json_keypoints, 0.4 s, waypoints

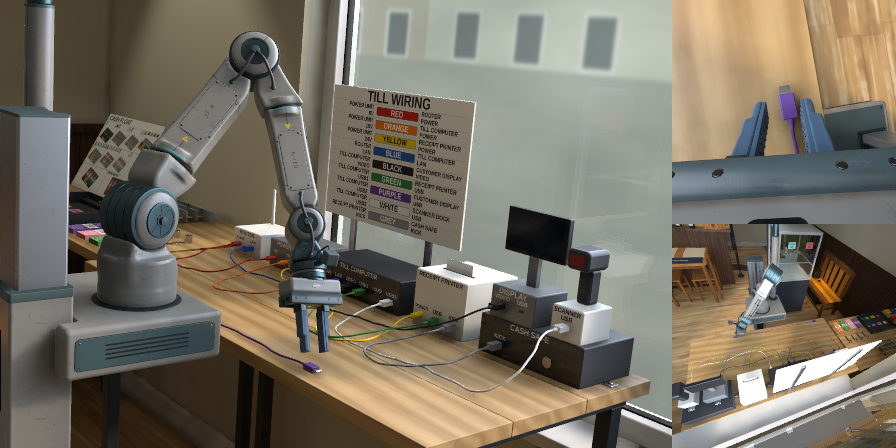R 289 -256 865, -15 -45 -88, -99 9 13, 30. Base. Camera -694 -1531 1410, 61 77 -19, 79 -61 7
{"arm": {"points": [307.7, -202.1, 970.2, 313.7, -258.2, 861.4, 264.7, -253.9, 867.8]}, "base": [0.0, 0.0, 0.000]}

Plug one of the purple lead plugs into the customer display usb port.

{"arm": {"points": [298.3, -204.4, 942.9, 306.5, -260.4, 834.2, 257.4, -255.7, 839.4]}, "base": [-0.1, 0.0, 0.000]}
